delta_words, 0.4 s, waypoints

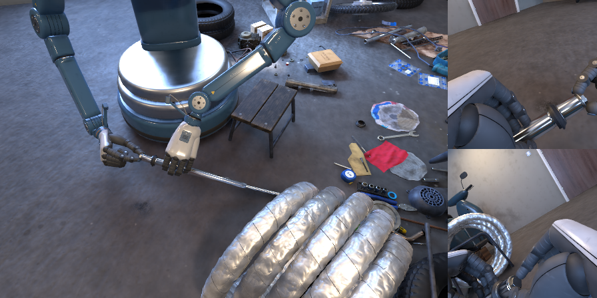R -365 841 678, 94 26 -23, -16 -27 -95, 5, tips 21 48 176, 22 86 178, 9 62 93, -14 59 83, -31 58 75. L -238 867 655, -37 93 0, 17 7 98, 23, tips 21 -44 177, 29 -89 178, 5 -88 177, -18 -88 173, -40 -87 155. Camera 1002, -2 77 64, 100 3 0

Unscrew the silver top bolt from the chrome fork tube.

R right 2 down 1 near 1 tipnear 28 ccw 8 tipleft 5 open 1t500499500i500500500m500500504r500500504l501499502 L up 2 tipaway 0 close 15t505472491i500512496m501511495r500502499l500500500
